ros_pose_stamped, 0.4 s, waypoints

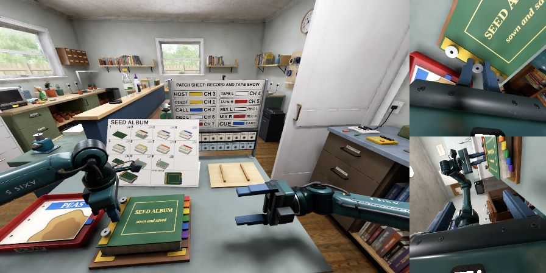R 369 -109 150, -3 100 -6, -1 -6 -100, 96. L 417 249 83, 2 0 -100, -92 -38 -1, 20. Base. Camera 120 -4 472, 90 -4 -43, -4 -100 0
right_pose: {position: {x: 0.3692, y: -0.1090, z: 0.1497}, orientation: {x: -0.729, y: -0.008, z: 0.013, w: 0.684}}
right_gripper: {position: 0.0963}
left_pose: {position: {x: 0.4170, y: 0.2492, z: 0.0827}, orientation: {x: -0.832, y: 0.555, z: -0.007, w: 0.003}}
left_gripper: {position: 0.0198}
base: {forward: 0.0000, left: 0.0000, turn_left: 0.000}

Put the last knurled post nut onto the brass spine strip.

right_pose: {position: {x: 0.3701, y: -0.1091, z: 0.1491}, orientation: {x: -0.729, y: -0.008, z: 0.014, w: 0.684}}
left_pose: {position: {x: 0.4168, y: 0.2462, z: 0.0806}, orientation: {x: -0.833, y: 0.554, z: -0.014, w: 0.004}}
left_gripper: {position: 0.0140}
base: {forward: 0.0001, left: -0.0002, turn_left: -0.001}
